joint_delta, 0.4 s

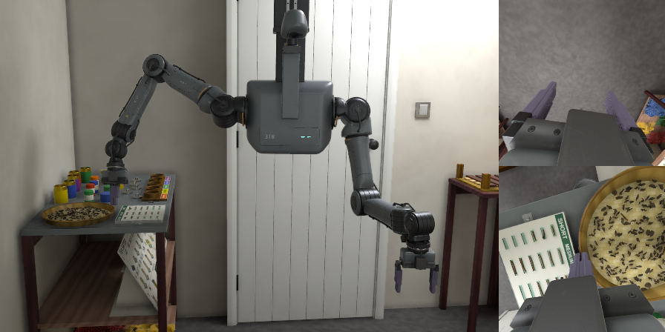R joints 34 130 -106 108 -1 22 75, 83 -676 906, 34 2 -94, 7 -100 0, 2. L joints 15 5 14 84 7 -99 -22, 502 383 762, 0 0 -100, 0 -100 0, 94. Torso joints 418. Base. Camera 2040 -65 1439, -98 -4 -19, -4 100 1

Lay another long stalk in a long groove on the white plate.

R498573392648560430411498 B500500500
